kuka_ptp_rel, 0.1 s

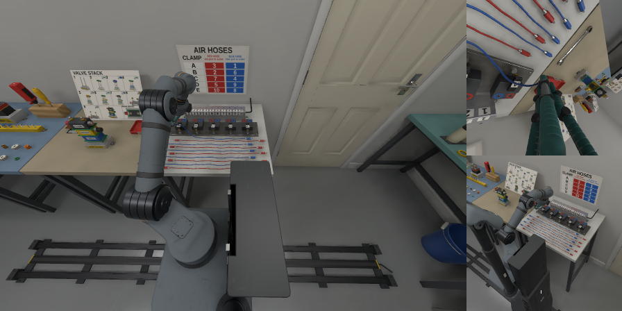R joints 32 63 48 63 9 85 61, 307 -568 964, 53 -7 -85, 20 98 5, 15. Torso joints 716. Base. Head -89 52. Camera -59 94 1543, 1 -62 -79, -100 -1 0

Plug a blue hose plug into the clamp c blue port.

PTP_REL {A1 -1.20, A2 2.11, A3 -2.66, A4 1.69, A5 -2.45, A6 -1.94, A7 -4.14}
GRIP(0.1)
